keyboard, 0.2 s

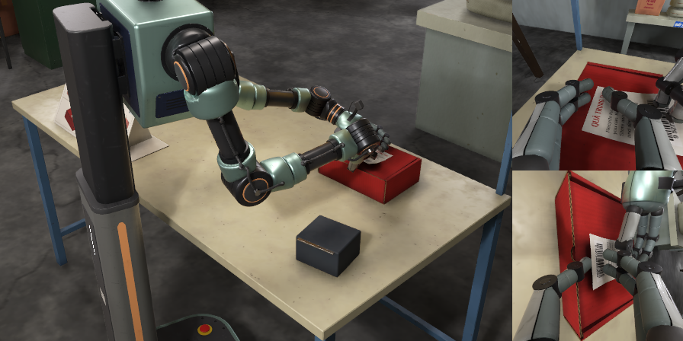R 269 945 1593, 13 68 72, 57 -65 50, 14, tips 0 -16 145, 12 15 147, -12 15 146. L 340 948 1661, 77 38 -51, -56 1 -83, 13, tips 0 15 145, 12 -14 147, -12 -17 148. Base. Camera 1048, -1 52 85, 100 3 0

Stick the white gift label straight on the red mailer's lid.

L> a5 r6 s5 x1 middle 0 2 -1
